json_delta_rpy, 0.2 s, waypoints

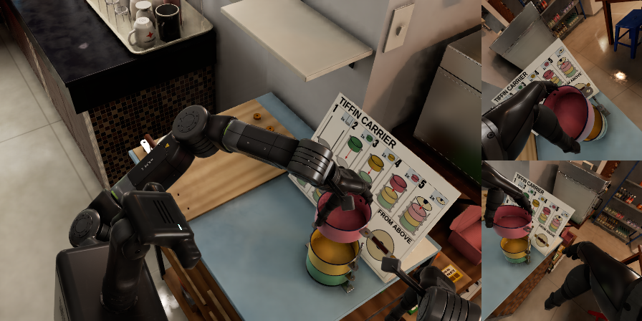R 585 -228 256, -11 27 -96, 92 39 0, 96, tips 15 -12 123, 21 106 124, 4 106 125, -13 107 122, -28 104 102. L 603 4 234, -1 -2 -100, -100 -5 1, 96, tips 16 18 121, 21 -113 120, 4 -111 124, -13 -107 122, -28 -103 103. Base. Camera 111 -484 1088, 30 62 -73, 90 -43 1

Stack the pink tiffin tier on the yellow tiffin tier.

{"right": {"position": {"x": -0.4, "y": 0.6, "z": 0.3}, "rotation": {"roll": -0.1, "pitch": 0.0, "yaw": 0.0}}, "left": {"position": {"x": -0.7, "y": 0.2, "z": -32.8}, "rotation": {"roll": 1.0, "pitch": -0.7, "yaw": 0.3}, "thumb": {"thumb_x": -4.3, "thumb_y": -19.0, "thumb_z": 3.0}, "index": {"index_x": -3.0, "index_y": 22.0, "index_z": 6.0}, "middle": {"middle_x": 3.0, "middle_y": 21.0, "middle_z": 3.0}, "ring": {"ring_x": 1.0, "ring_y": 7.0, "ring_z": 1.7}, "little": {"little_x": 0.3, "little_y": -0.4, "little_z": -0.8}}, "base": {"forward": 0.4, "left": -0.3, "turn_left": 0.0}}
